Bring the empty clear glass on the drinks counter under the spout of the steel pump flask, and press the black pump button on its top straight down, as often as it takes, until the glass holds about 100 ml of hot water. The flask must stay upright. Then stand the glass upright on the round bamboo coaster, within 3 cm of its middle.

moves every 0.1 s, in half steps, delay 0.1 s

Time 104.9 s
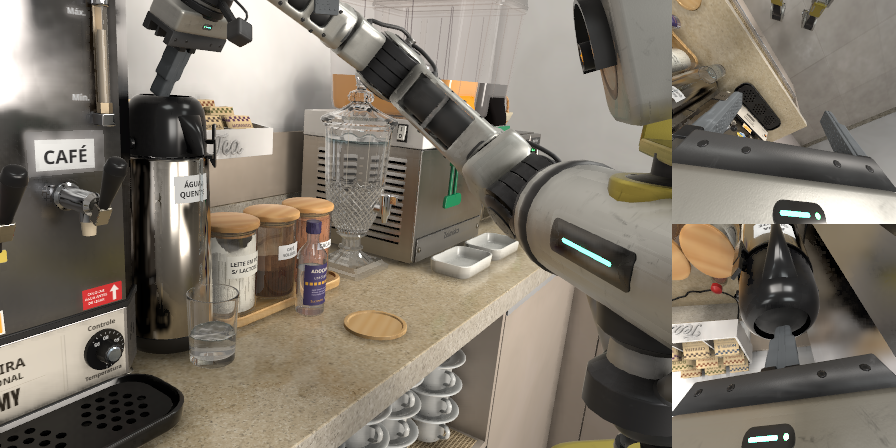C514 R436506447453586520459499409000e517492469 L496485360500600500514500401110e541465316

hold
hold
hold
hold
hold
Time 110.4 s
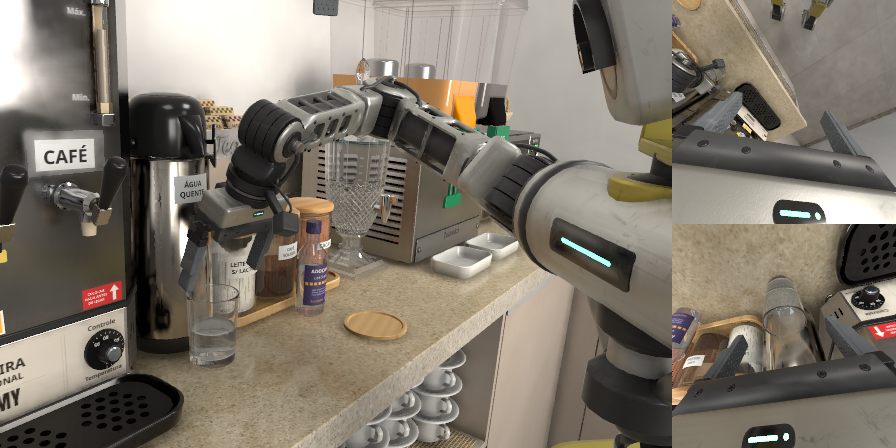C514 R461565430469592523440500420110e516507478 L496485360500600500514500401110e541465316

hold
hold
hold
hold
hold
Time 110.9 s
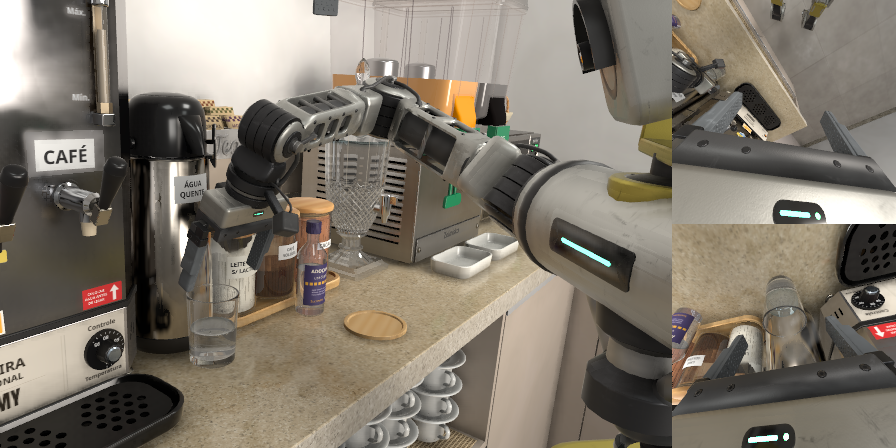C514 R461565430469592523440500420110e516507478 L496485360500600500514500401110e541465316

hold
hold
hold
R496514505
R491528508500500500495
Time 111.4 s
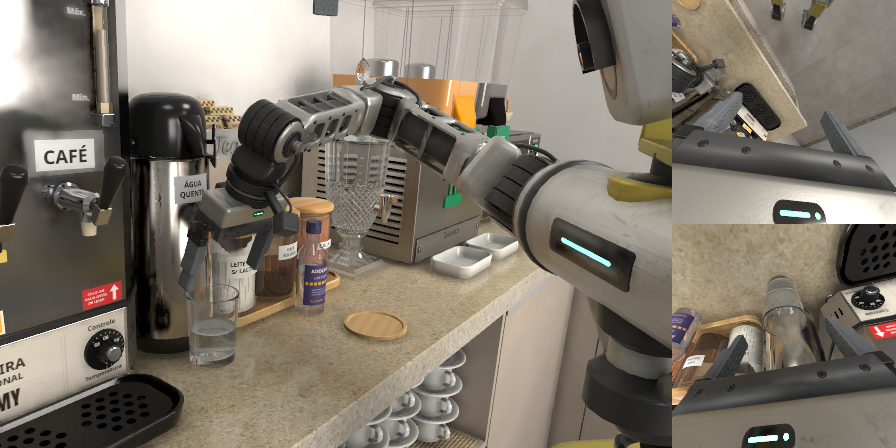C514 R461565430469592523440500420110e516507478 L496485360500600500514500401110e541465316

R485542511
R482550511500500500497
R481556513e491514498
R481554513
R485544511
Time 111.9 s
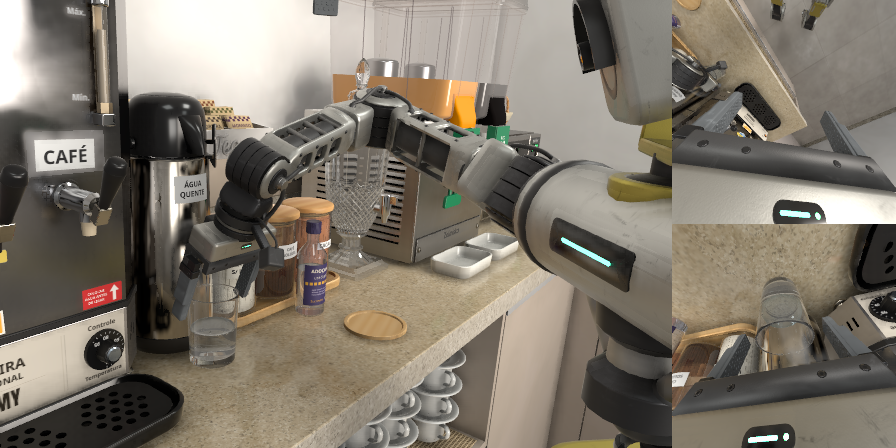C514 R457578433469592523440500420102e514511478 L496485360500600500514500401110e541465316

R488532508500500500484
R493520505
hold
R500502500
R500500500500500500472
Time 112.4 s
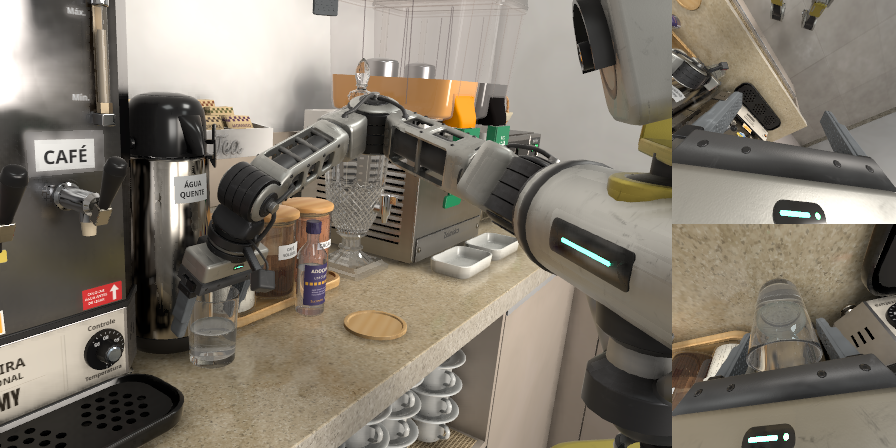C514 R455584434469592523440500420086e513514478 L496485360500600500514500401110e541465316

hold
hold
hold
R502498501
R504492498
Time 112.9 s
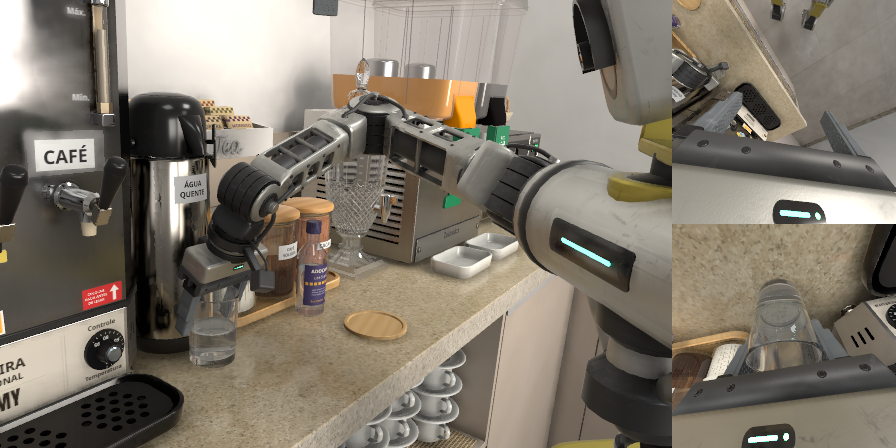C514 R455584434470592523440500420070e513514478 L496485360500600500514500401110e541465316

R505484497
R505480494
R508480494
R507478495
R504480495
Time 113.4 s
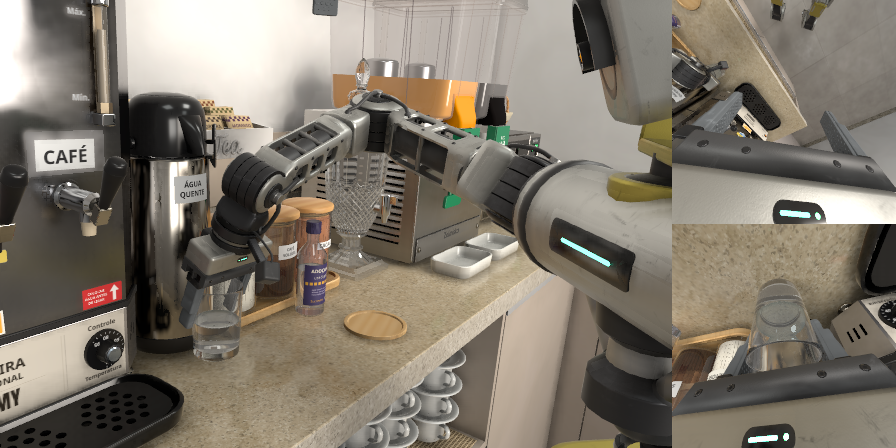C514 R456581433470592523440500420070e513513478 L496485360500600500514500401110e541465316

R504488495
hold
hold
hold
R510498503500506500500
